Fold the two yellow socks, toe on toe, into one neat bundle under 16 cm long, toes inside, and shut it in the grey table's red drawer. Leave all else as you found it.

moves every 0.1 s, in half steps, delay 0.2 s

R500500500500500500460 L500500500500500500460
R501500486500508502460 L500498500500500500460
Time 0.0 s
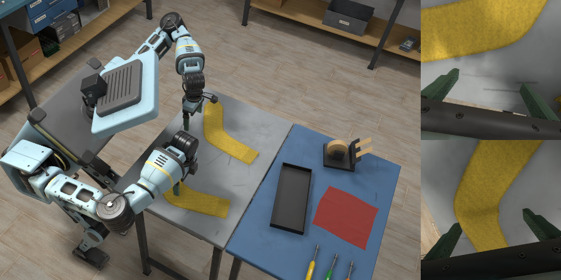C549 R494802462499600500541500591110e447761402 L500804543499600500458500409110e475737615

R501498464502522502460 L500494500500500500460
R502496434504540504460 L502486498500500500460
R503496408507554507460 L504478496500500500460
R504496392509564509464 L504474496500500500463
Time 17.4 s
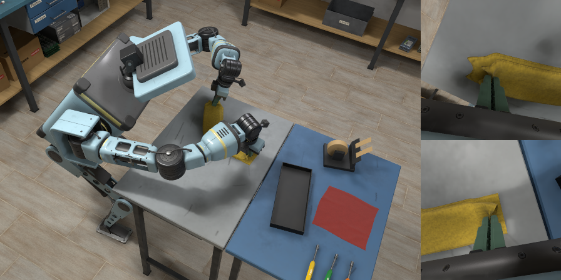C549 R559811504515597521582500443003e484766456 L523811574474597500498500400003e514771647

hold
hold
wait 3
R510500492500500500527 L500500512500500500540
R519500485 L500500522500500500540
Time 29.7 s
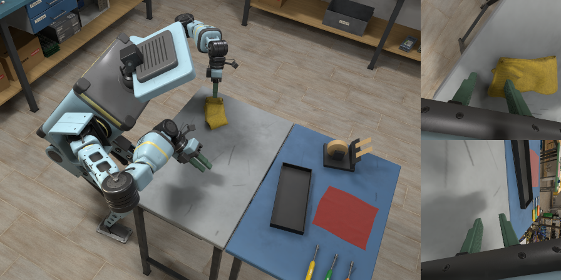C549 R516796473573564476561423480030e449751415 L524806590500594466497466406050e485771674

L500450461516500501500
Re500500500 L500472439524500501500e591476432
L499496424529498500500e599472411
L498508418529498500500e595474399
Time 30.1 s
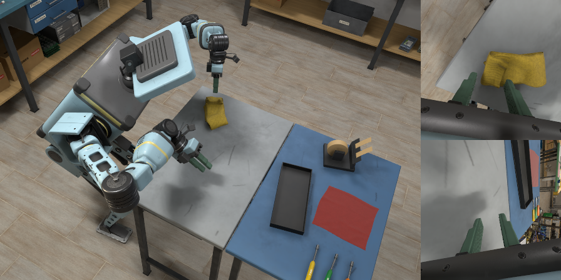C549 R516796473573564476561423480030e449751415 L523797581499598479498479402050e498768665

L497510420527500499500e584480392
L499506435522500500500e564482405
L498506451516500501500e541484429
L499502473508500500500
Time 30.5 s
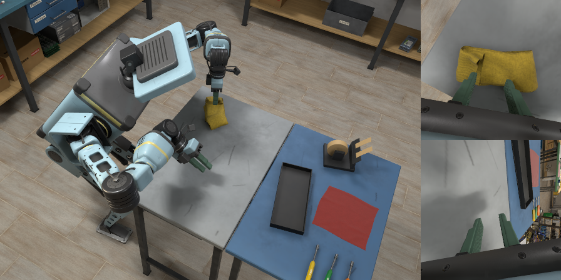C549 R516796473573564476561424480030e449751415 L523798567500600496498496400050e516763643

L500502492
hold
L500500502
L500502500
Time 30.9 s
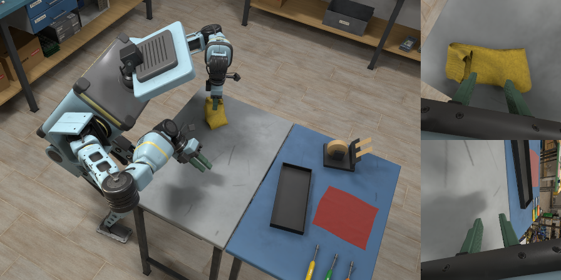C549 R516796473573564476561423480030e449751415 L523799563500600500498500400050e518762638

L499518504
L501536506500502500500
L501544506
L501542506
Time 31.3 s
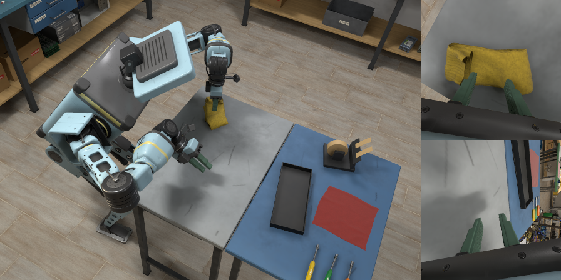C549 R516796473573564476561423480030e449751415 L523803564500600500498500400050e518764640

L500534510
L502524513
L502518511
L501516506
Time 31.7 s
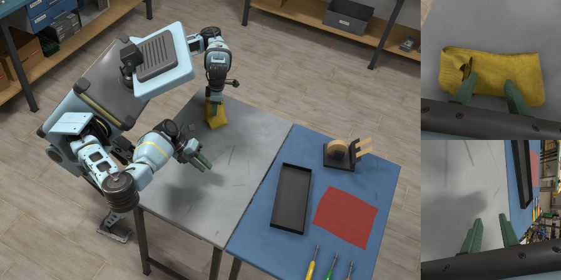C549 R516796473573564476561423480030e449751415 L523810566500600500497500400050e517768642

L500510502
L500506500
hold
hold
hold
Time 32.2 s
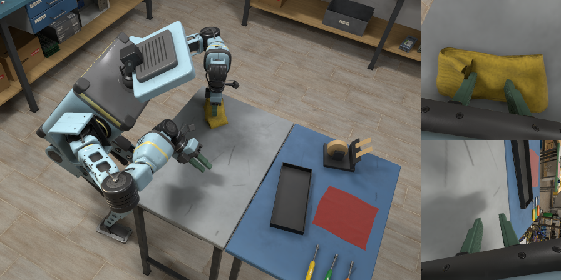C549 R516796473573564476561423480030e449751415 L523812567500600500497500400050e516768643

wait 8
L500506500500500500490
L500506498500500500490
L498506498500500500490
L499506496500500500490
L499506496500500500490
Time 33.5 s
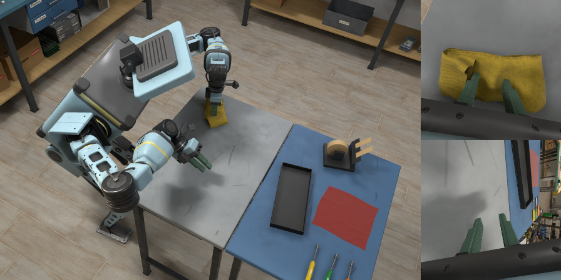C549 R516796473573564476561423480030e449751415 L523812566500600500497500400034e517768643

L501506496500500502490
L501506496500500502490
L501506496500500500490
L501506496500500500490
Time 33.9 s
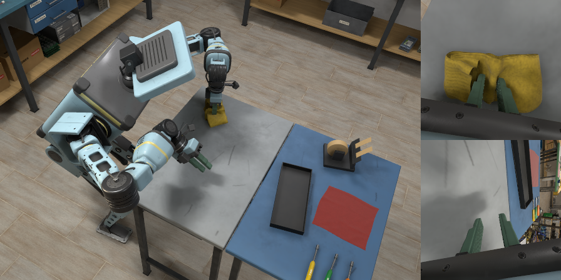C549 R516796473573564476561423480030e449751415 L523812566500600500497500400022e517769642

L498506498500500500493
L498506498500500500493
L499506496
hold
